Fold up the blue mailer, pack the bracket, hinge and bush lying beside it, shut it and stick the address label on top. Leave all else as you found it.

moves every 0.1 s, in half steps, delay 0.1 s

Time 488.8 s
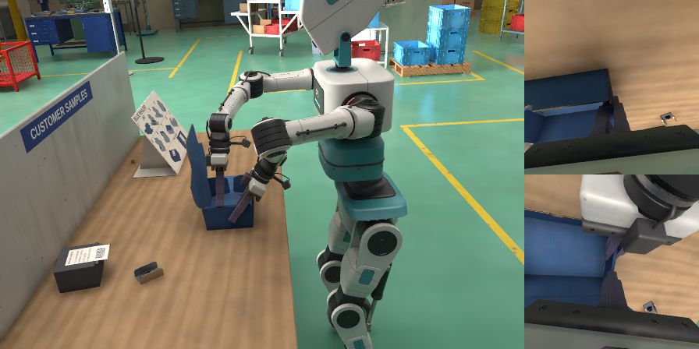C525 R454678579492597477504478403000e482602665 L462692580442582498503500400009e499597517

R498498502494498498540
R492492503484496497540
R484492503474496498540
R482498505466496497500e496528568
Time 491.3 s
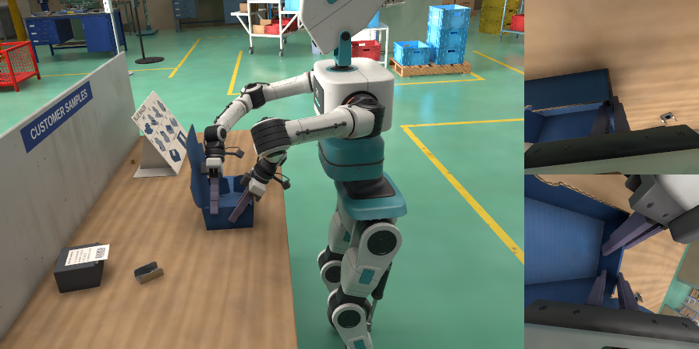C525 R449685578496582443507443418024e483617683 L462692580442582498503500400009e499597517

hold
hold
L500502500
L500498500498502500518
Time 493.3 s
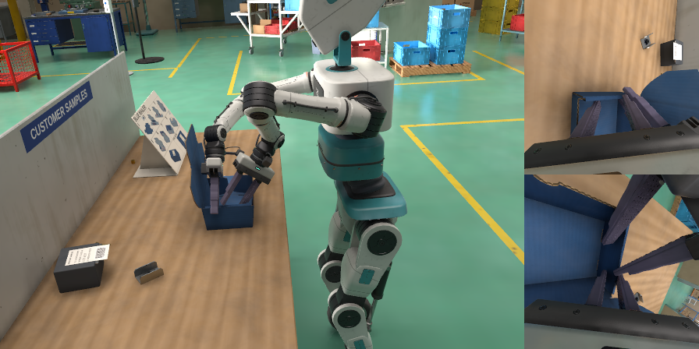C525 R449685578496582443507444418023e483617683 L461682582443579479424439478052e493580540

L500502496
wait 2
L500506496
L500512498
L502516496498500498500
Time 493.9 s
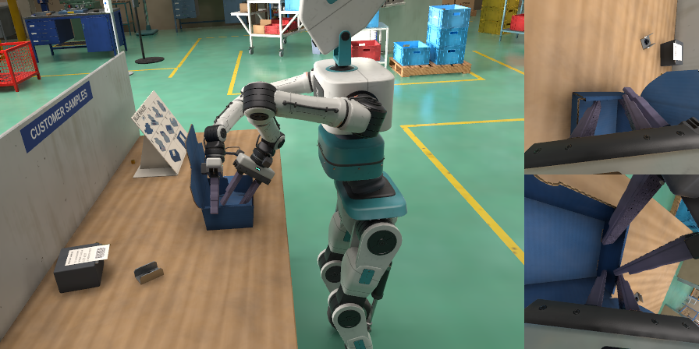C525 R449685578496582443507444418023e483617683 L461682582443579479424439478052e493580539

L504520496496502496500e496522496
L506526495497504494500e495530486
L508530495497506492500e495528488
Le497520490
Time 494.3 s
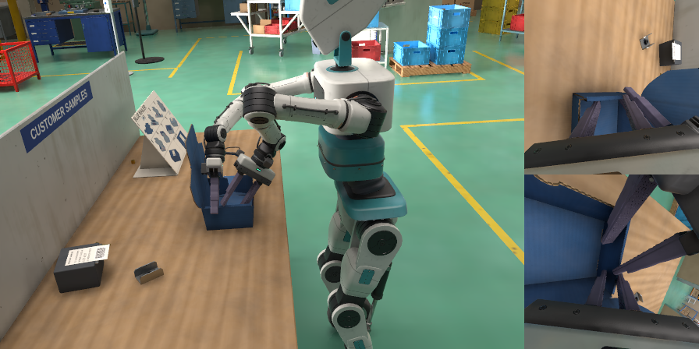C525 R449685578496582443507443418024e483618683 L461683582442578478424438480053e492583539

L509530493
L509530493499502490500
hold
hold
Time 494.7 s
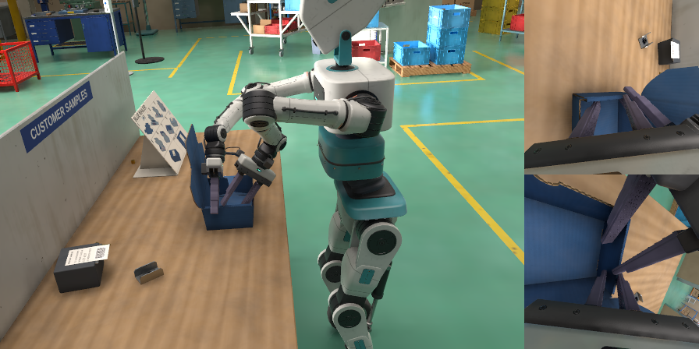C525 R449685578496582443507443418024e483617683 L461683582441577478425437482054e492585538

L509532493499504488500
R500504502500498500517 L509532493497506486500
hold
hold
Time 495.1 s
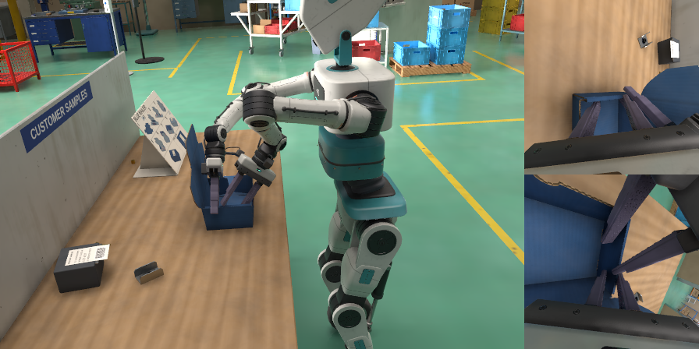C525 R449685578496582443507443418024e483617683 L461683582441578478424437483054e492585538

hold
hold
hold
hold
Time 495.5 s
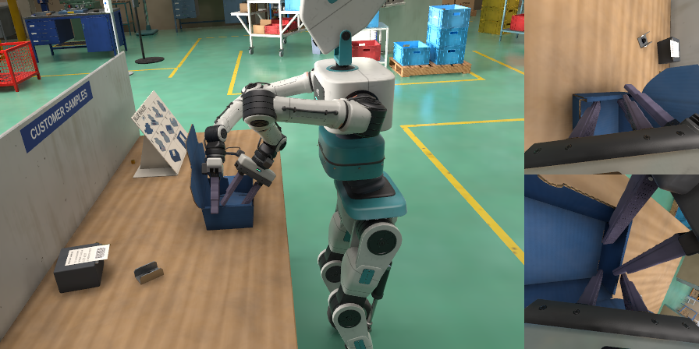C525 R449685578496582443507443418041e483618683 L461683582441578478424437483054e492585538

hold
R496504496
hold
hold
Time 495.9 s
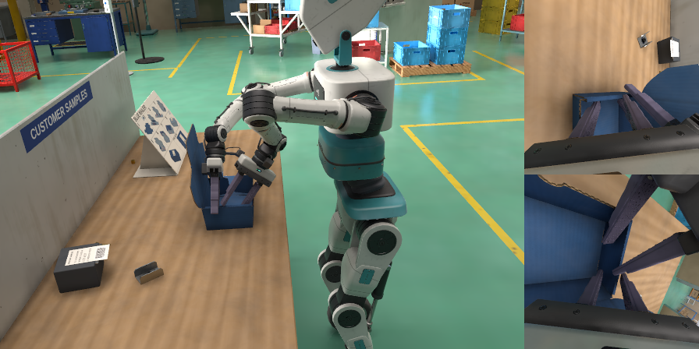C525 R449686578496582443507443418041e483618683 L461683582441578478424437484054e492585538

hold
hold
hold
hold
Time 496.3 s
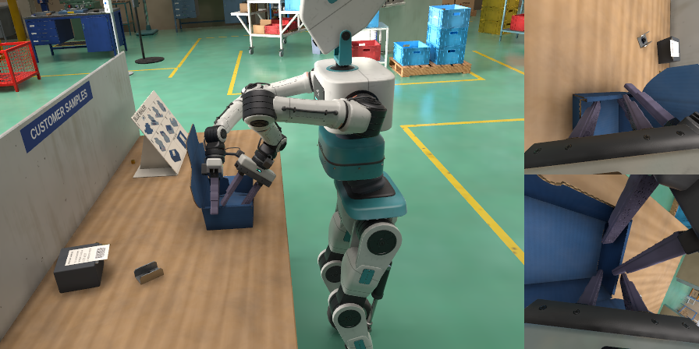C525 R449686578496582443507443418041e483618683 L461683582441577478424437484054e492585538

hold
hold
hold
R497488510
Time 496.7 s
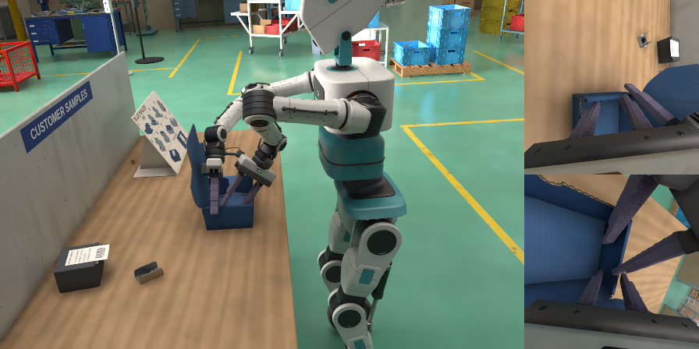C525 R449686578496582443507443418041e483618683 L461683582441577478424437484054e492585538

R500470524
R506450547
R515442561502498500500e505460567
R521458564504492502500e509468563
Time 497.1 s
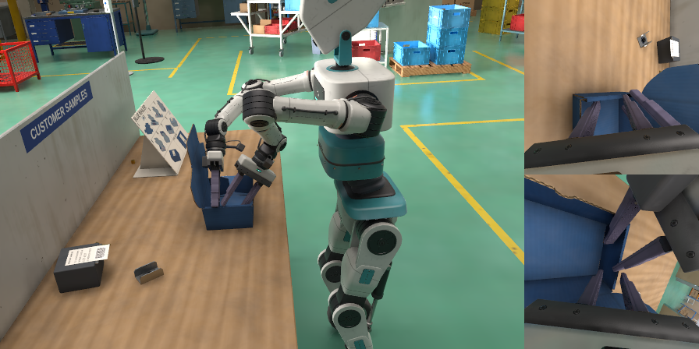C525 R450679583496582443507443418041e483614690 L461683582441577478424437484054e492585538

R523480558506482502500e512478553
R522492546508474505500e508488531 L509530493
R517496536511468507500
R515500531511466507500
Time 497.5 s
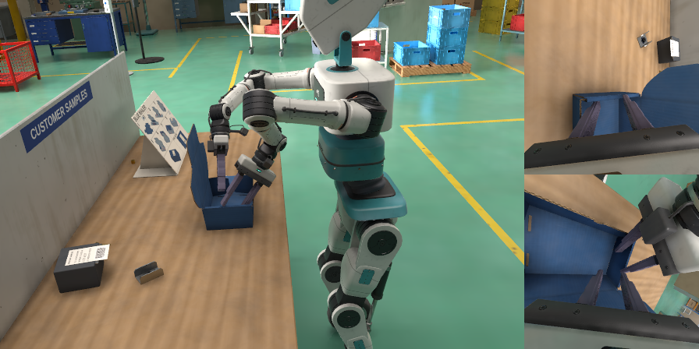C525 R455672596500584446519447417041e485609701 L461683582441577478424437484054e492585538

R514500531511466509537
R513500533513466509500 L511532493501500484500
R514498531513466509500 L513534491502502480500
R512500531511466507500 L513534491500502478500
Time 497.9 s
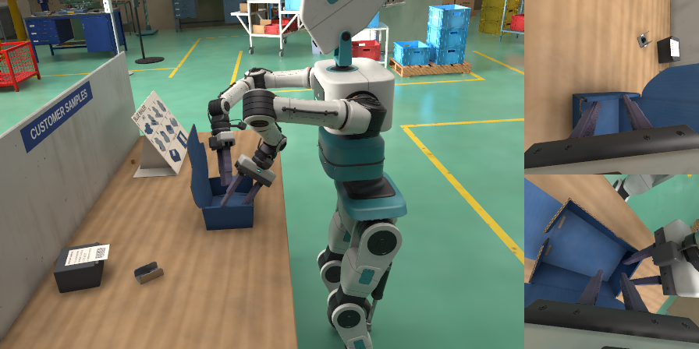C525 R459672604506589454544457421041e485607702 L461683582441578478423438484055e492585538

R511502533511466507500 L513534491500500476500
R509504535511466509500 L513534493502500474500
R509502533511466509500e500482502 L513534493502500474507
R509502533513466509500 L513534491502500474500
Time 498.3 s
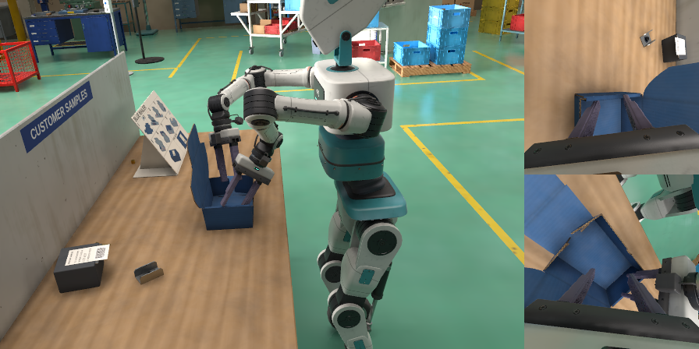C525 R462671611511593464566467433078e486605703 L462683582447582478419443485055e493583537

R509504533513466509500 L513532493502500474500
R507504533511468509500 L513532493502500474500
R505504535511468509500 L511534493504500478500
R503506534511466507500 L511534493
